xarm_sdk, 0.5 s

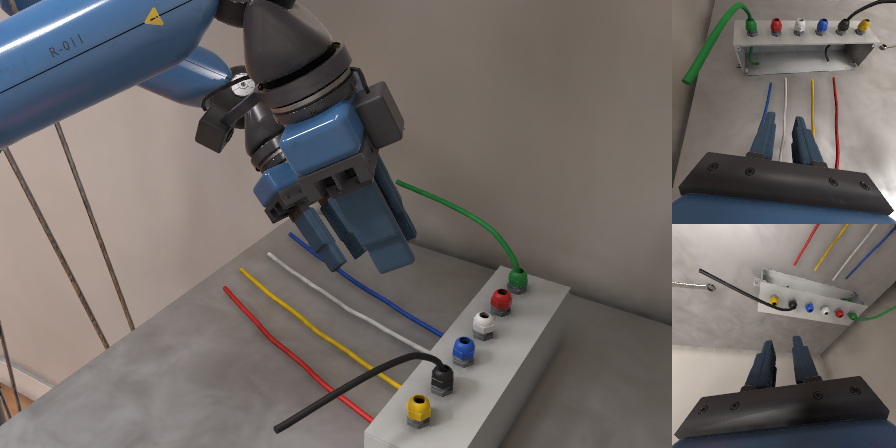R 508 -77 246, 45 8 -89, -18 98 0, 26. L 402 155 77, 69 -35 -64, -50 -86 -7, 26. Base. Camera 615 -565 549, -26 83 -50, 95 30 0
right.set_servo_cartesian([508.0, -76.6, 246.2, 179.8, 27.3, -169.8])
right.set_gripper_position(234)
left.set_servo_cartesian([402.2, 155.4, 77.0, -173.9, -50.0, -34.9])
left.set_gripper_position(234)
base.move(0.0, 0.0, 0.0)

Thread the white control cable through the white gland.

right.set_servo_cartesian([508.2, -76.6, 246.1, 179.8, 27.3, -169.8])
left.set_servo_cartesian([404.1, 154.3, 67.4, -179.6, -51.9, -26.4])
left.set_gripper_position(261)
base.move(0.0, 0.1, 0.0)
